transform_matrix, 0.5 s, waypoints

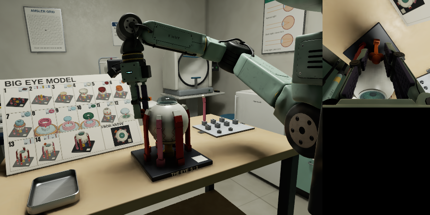R 547 323 151, -4 -5 -100, 88 -48 -1, 32. Base. Camera -59 412 282, 95 -25 -20, -26 -96 -4
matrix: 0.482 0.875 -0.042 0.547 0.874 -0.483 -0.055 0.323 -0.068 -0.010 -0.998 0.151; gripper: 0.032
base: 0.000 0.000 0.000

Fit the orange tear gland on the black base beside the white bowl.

matrix: 0.484 0.874 -0.042 0.549 0.872 -0.486 -0.055 0.323 -0.069 -0.010 -0.998 0.144; gripper: 0.023
